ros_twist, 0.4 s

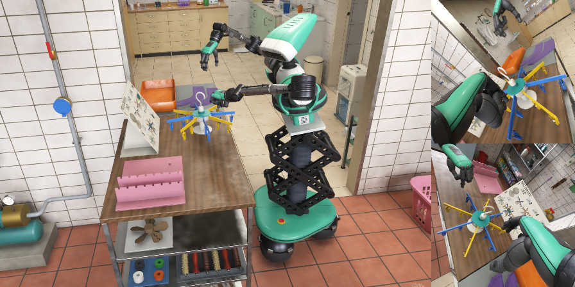R 475 -185 317, -1 -1 -100, 67 74 -1, 79, tips 15 0 124, 24 94 125, 6 94 125, -10 40 66, -21 39 60. L 437 111 198, 26 -35 -90, -55 71 -43, 0, tips 21 -44 80, 17 -48 124, 6 -44 74, -10 -40 66, -22 -39 60. Base. Camera 426 1740 907, 2 -87 -49, -100 0 -4

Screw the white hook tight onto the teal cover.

finished: true
